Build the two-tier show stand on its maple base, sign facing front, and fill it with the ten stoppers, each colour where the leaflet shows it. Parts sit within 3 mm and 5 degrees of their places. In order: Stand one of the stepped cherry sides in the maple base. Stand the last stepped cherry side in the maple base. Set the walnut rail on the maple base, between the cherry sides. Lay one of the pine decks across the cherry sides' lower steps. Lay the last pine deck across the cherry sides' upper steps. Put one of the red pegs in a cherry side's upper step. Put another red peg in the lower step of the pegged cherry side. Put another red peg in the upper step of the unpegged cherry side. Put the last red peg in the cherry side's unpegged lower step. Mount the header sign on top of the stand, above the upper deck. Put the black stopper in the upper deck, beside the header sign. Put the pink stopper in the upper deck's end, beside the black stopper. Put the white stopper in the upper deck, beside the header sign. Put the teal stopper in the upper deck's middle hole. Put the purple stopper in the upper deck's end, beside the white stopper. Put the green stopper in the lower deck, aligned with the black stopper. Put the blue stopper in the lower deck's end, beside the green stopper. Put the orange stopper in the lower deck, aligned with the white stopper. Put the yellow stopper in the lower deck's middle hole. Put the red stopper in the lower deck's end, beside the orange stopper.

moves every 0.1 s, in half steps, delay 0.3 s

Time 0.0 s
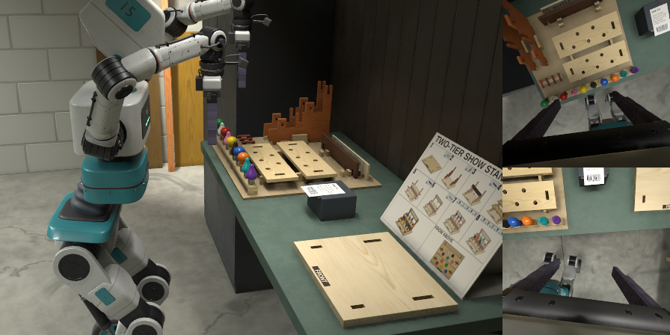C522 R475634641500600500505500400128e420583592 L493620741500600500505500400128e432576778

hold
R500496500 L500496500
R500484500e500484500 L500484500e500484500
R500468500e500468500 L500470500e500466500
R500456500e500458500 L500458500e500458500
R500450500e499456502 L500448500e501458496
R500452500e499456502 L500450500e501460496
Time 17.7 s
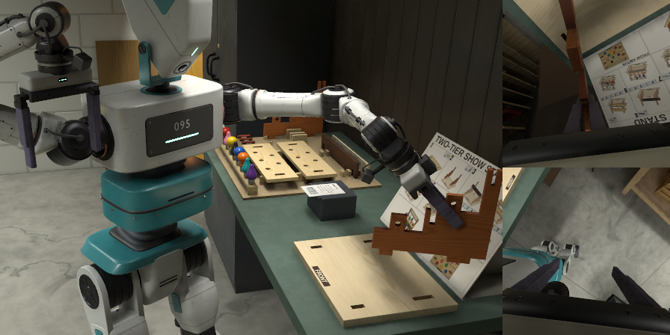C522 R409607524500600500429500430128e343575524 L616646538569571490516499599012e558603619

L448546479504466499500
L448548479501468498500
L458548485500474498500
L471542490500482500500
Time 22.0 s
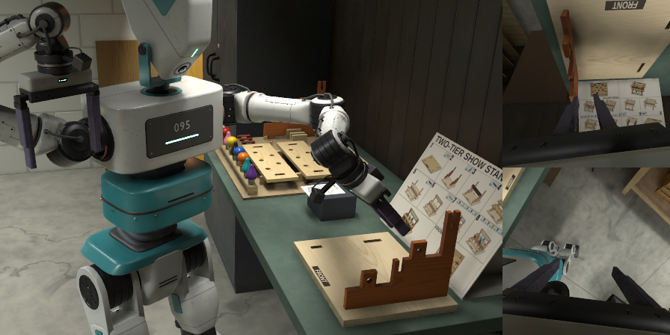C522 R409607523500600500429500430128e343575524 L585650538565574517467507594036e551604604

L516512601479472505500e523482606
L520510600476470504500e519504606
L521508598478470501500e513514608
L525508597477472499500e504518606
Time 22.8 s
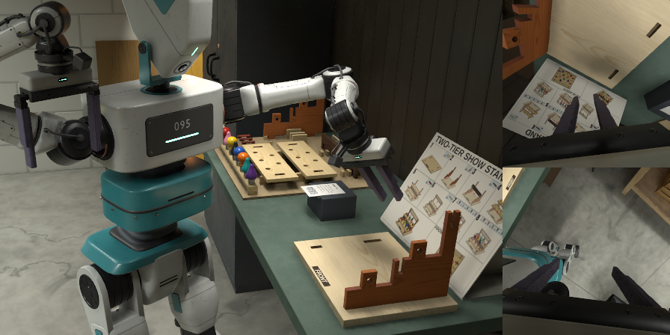C522 R409607523500600500429500430128e343575523 L591653585555582513431536562036e562597651

L525506597480474492500
L523508595480474492500
L521506596479472491500
L519504598481472488500
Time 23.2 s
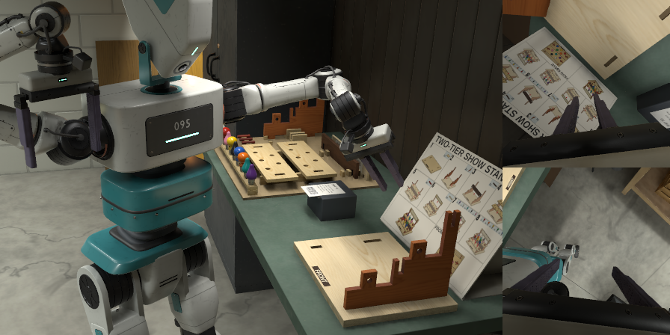C522 R409607524500600500429500430128e343575523 L597654607555583511421548539036e557603674

L515504599483472488500
L511506600483474488500
L506506597483474488500
L501502582487478489500e433534549
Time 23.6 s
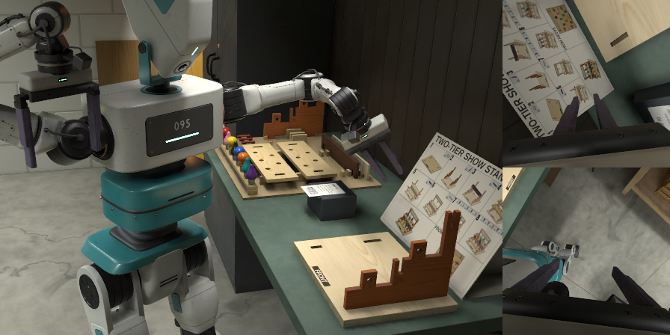C522 R409607524500600500429500430128e343575523 L602655629560580509420558514036e546611695

L500502560492484492500e452524532
L501502531495492495500e475508514
Le493502504
hold
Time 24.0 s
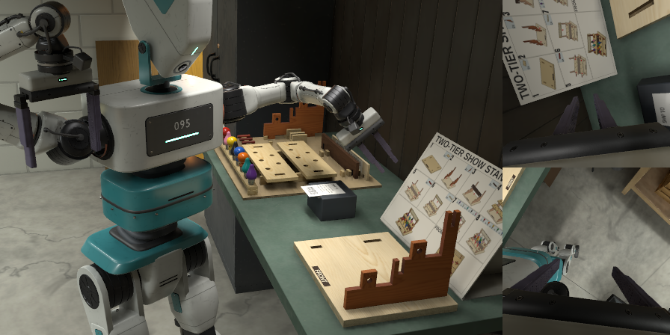C522 R409607524500600500429500430128e343575523 L603656649565575511425566491036e529618709

hold
B499500501
B490500507
B475500518
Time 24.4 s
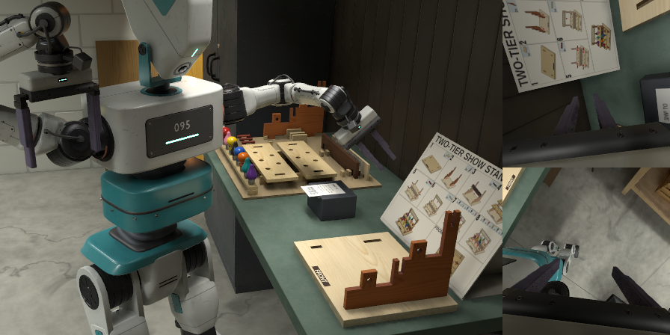C522 R409607524500600500429500430128e343575524 L603657653566574512427567487036e526619712

B461499529
L494498508 B452498535
B451498536
B457499532
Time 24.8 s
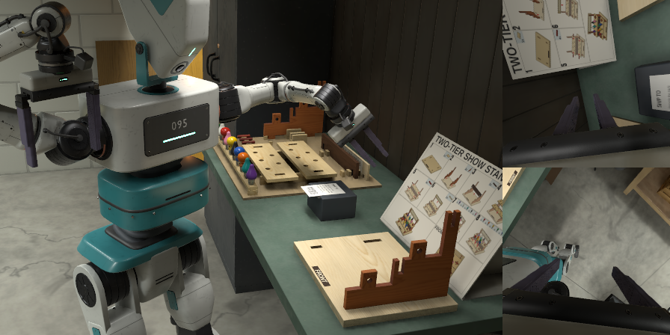C522 R408607527500600500431500427128e342575525 L597657664565574515427567484036e520619717

B471500522
B487500510
L505502495
hold
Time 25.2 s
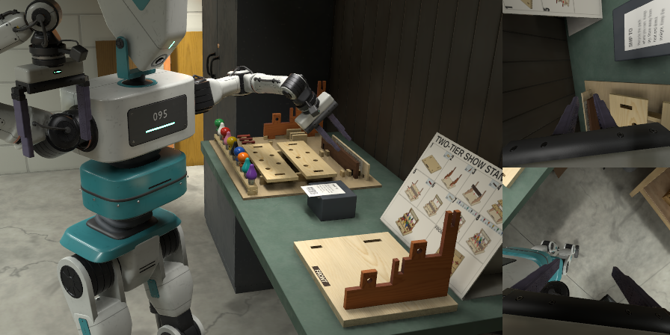C522 R401607539500600499439500421128e336575530 L575656695564574521430567477036e492619740

hold
hold
hold
hold
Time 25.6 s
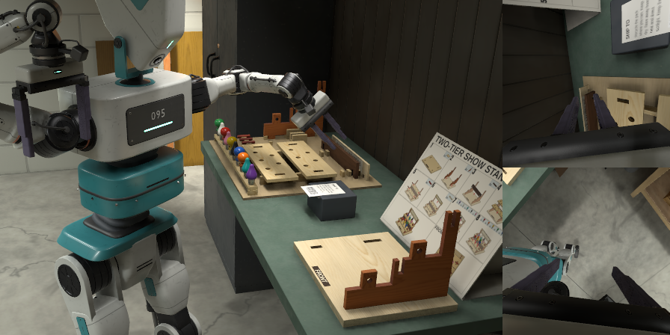C522 R401607539500600500440500420128e335575530 L573657697564574522430567476036e488619743

L488500526494492501500
L474498554486484503500
L466498574481478505500
L465498588478474503500e422536516
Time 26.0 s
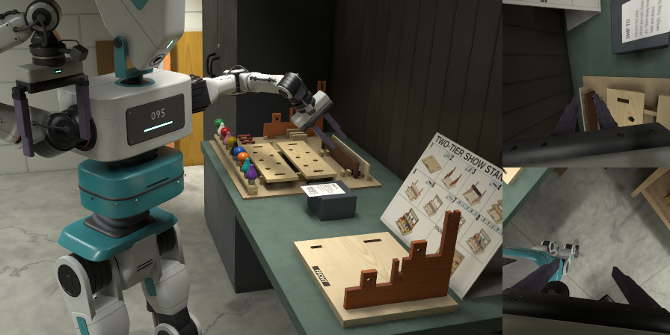C522 R401607540500600500440500420128e336575530 L573657697564574522430567476036e488619743

L469498596478472501500e424538510
L475498596478472501500e437530505
L482496597478472501500e447524502
L486496598477472499500e458522498
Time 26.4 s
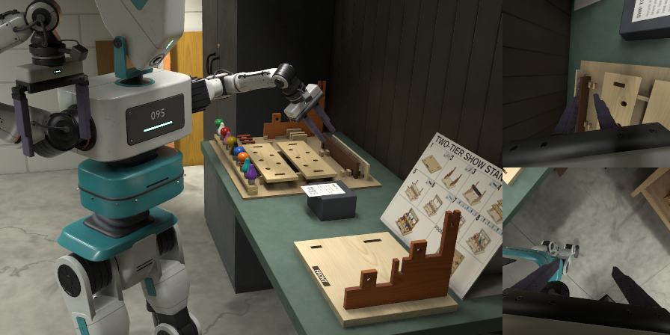C522 R401607540500600500440500420128e335575530 L565656715558579521435560453036e474625747

L490496599477472497500e469518497
L495498600479472497500e479516497
L495496602478472495500e486518495
L495496602478472493500
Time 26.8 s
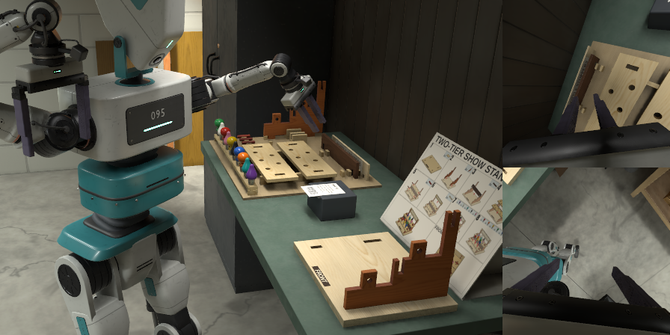C522 R401607540500600500440500420128e335575530 L562656737554583517447549431036e462631747

L495496600480472492500
L495494600482472492500
L493494600481472490500
L490494599481472488500e508506498
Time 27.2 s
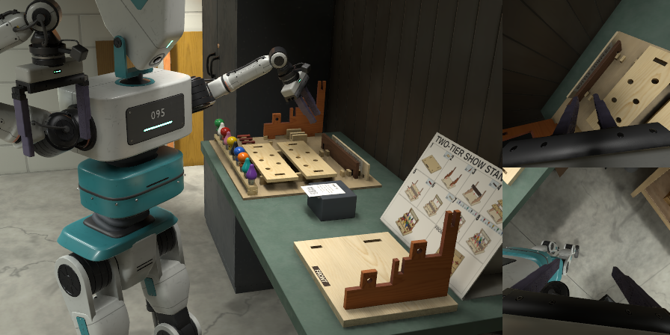C522 R401607540500600500440500420128e335575530 L560655759554583514466536413036e458634746

L486494598481472488500e510506498
L482494599483472488500e508500500
L474492597484470485500e502498501
L467492594484470485500e500498500
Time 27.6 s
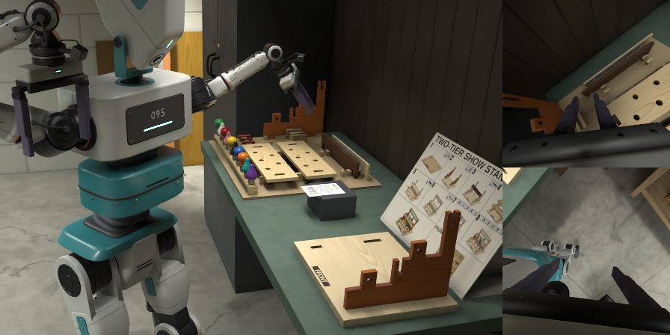C522 R401607540500600500440500420128e335575530 L558654782557581512487523404036e459635746

L459496594486472483500
L455502589486472483500
L464512572489476488500
L477518553494484491500
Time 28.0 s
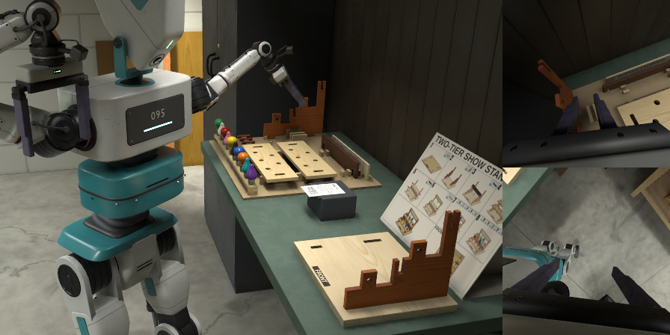C522 R401607540500600500440500420128e335575530 L552653800562577513508511401036e460634746

L490512529499492494500
hold
hold
hold
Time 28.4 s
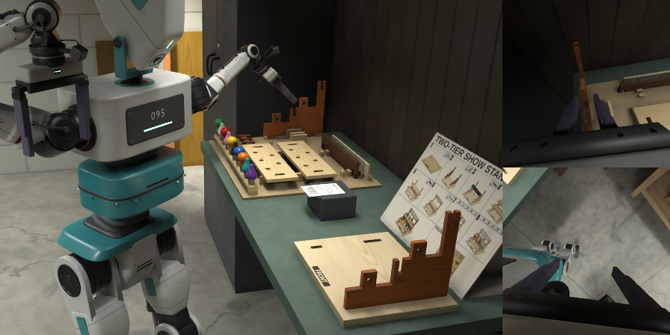C522 R401607540500600500440500420128e335575530 L545655816568572517524500403036e460634746

hold
hold
hold
L502500500
hold
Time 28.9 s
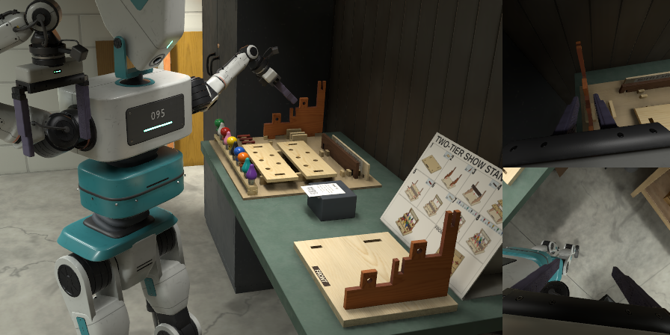C522 R401607540500600500440500420128e335575530 L544655817568571518526500403036e460634746

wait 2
L517518504
L537538510
L546548512
L546548512
L542544511
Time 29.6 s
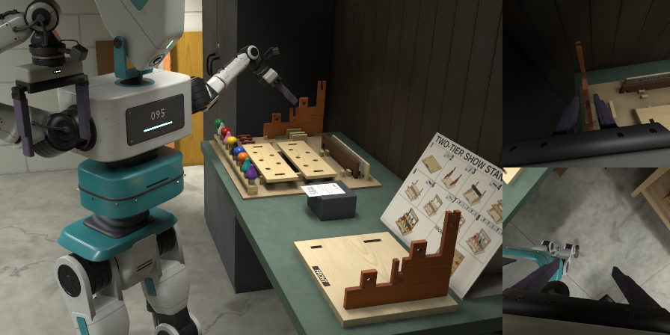C522 R401607540500600500440500420128e335575530 L546657818568571518526500403036e462634746

L537538510
L522522505
hold
hold
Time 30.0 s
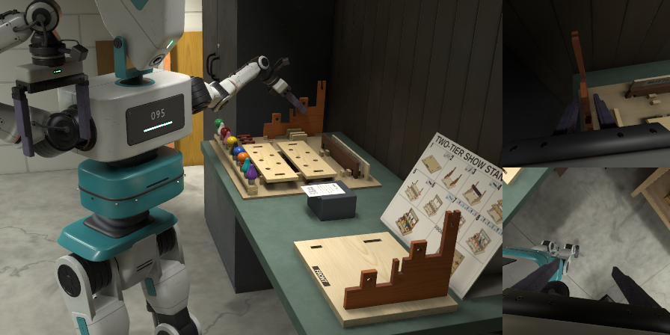C522 R401607540500600500440500420128e335575530 L556667820568571518525500403036e471633745

hold
hold
L500500502500500502464
hold
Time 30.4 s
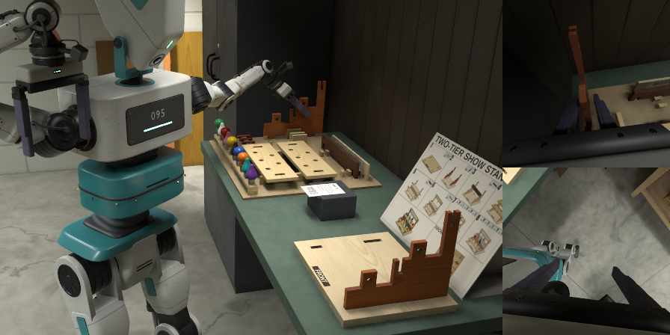C522 R401607540500600500440500420128e335575530 L559670821568571518526500403036e475633745

hold
hold
hold
hold
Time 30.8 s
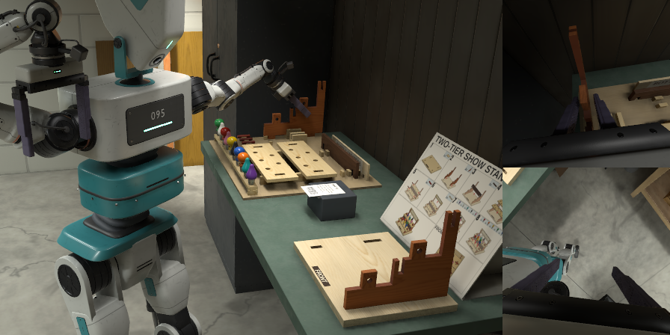C522 R401607540500600500440500420128e335575530 L559670821568571518526500403036e475632745

L500484500
L500456500
L507428486
L514418464
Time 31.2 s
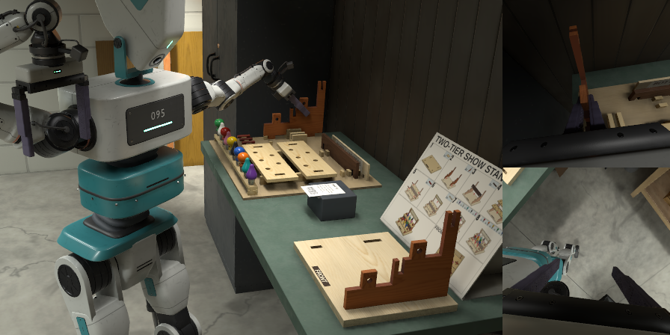C522 R401607540500600500440500420128e335575530 L559670821567572518526500403012e475632745

L523434439
L530464417
L534486400
L532494394
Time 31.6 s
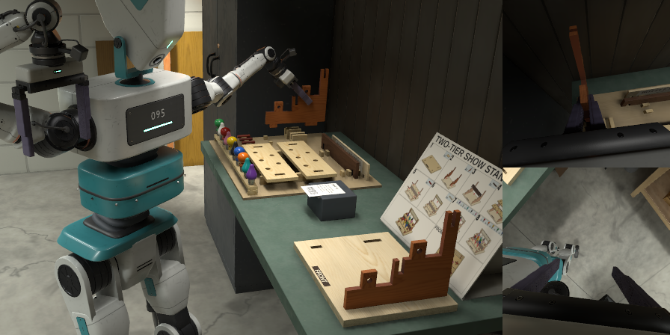C522 R401607540500600499440500420128e335575530 L561655816567572519526501403012e473629746

L530496392
L528496391
L524496392
L522498392500502498500e497516495
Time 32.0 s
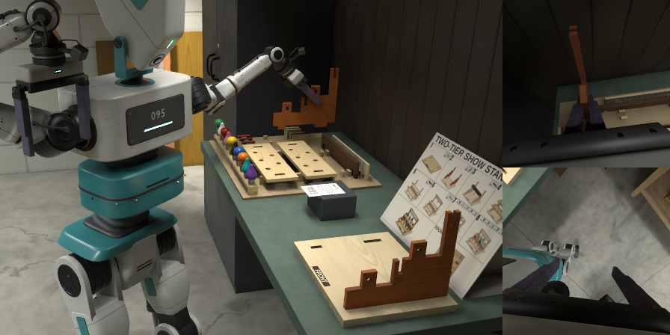C522 R401607540500600499440500420128e335575530 L568652794567571519526501404012e466636745

L519498391e503516493
L517498391e507506496
L515498392e512498499
L513498390e518496500
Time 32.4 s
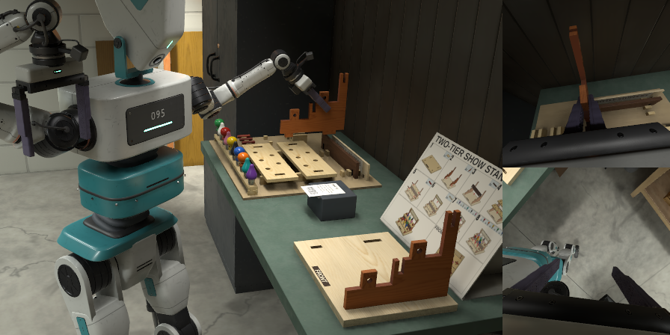C522 R401607540500600499440500420128e336575530 L573651770568571519526501403012e464640744

L513496390500502502500e525490502
L509496391e533488500
L507498391
L507496391
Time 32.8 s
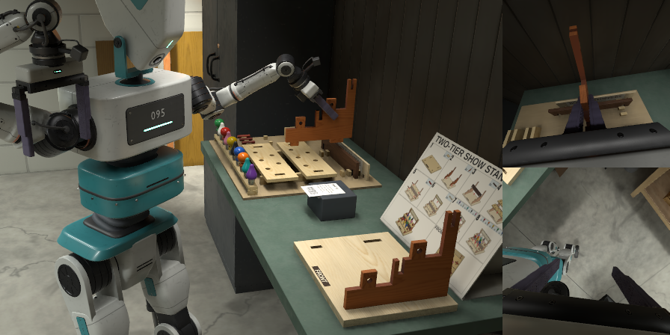C522 R401607540500600499440500420128e335575530 L577651746568571519526501403012e466641744

L505496390500502500500
L503498390502504500500e554468495
L503498392504504499500e565466489
L503496390e574458483
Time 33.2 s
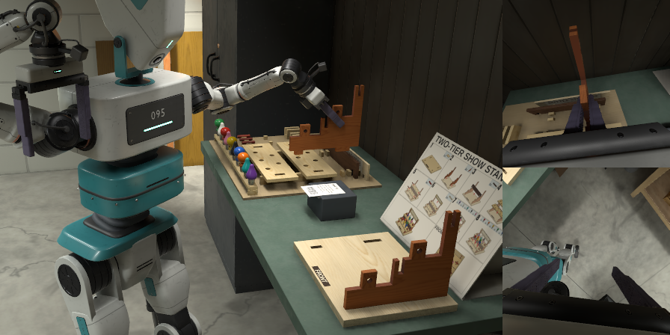C522 R401607540500600499440500420128e335575530 L578650725568571519526502403012e474637744

L503496390e580448475
L501498391
L499498391
L499496391
